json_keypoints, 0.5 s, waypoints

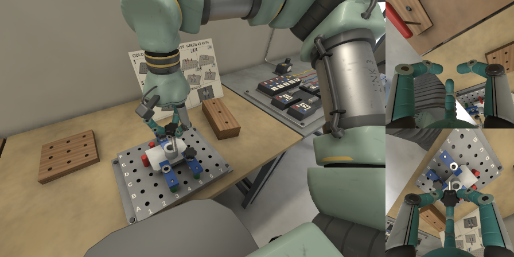R 383 -87 207, 1 -1 -100, 92 39 0, 31, tips 0 -23 146, 21 12 146, -20 12 146. L 342 427 214, 0 0 -100, 98 19 0, 30, tips 0 23 133, 20 -12 132, -20 -12 132. Base. Head -22 43. Camera 101 -29 469, 68 -27 -68, -37 -93 0
{"right": {"points": [381.8, -86.3, 327.3, 359.4, -97.4, 207.2, 406.2, -77.6, 207.4], "thumb": [0.0, -22.7, 146.1], "index": [20.6, 12.0, 145.6], "middle": [-20.3, 12.3, 145.8]}, "left": {"points": [341.2, 426.8, 333.9, 366.3, 431.6, 213.9, 317.1, 422.1, 213.8], "thumb": [0.0, 23.4, 132.8], "index": [19.7, -11.6, 132.2], "middle": [-19.8, -11.6, 132.3]}, "base": [0.0, 0.0, 0.000], "head": [-0.382, 0.750]}

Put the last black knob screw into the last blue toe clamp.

{"right": {"points": [355.9, -49.9, 300.1, 343.0, -62.4, 180.1, 370.1, -38.4, 180.1], "thumb": [0.0, -10.5, 141.0], "index": [5.2, 3.2, 138.0], "middle": [-5.8, 3.6, 138.7]}, "left": {"points": [341.4, 426.5, 333.8, 366.4, 431.5, 213.9, 317.1, 422.0, 213.7], "thumb": [0.0, 23.3, 132.8], "index": [19.3, -11.4, 131.8], "middle": [-20.0, -11.8, 132.4]}, "head": [-0.381, 0.750]}
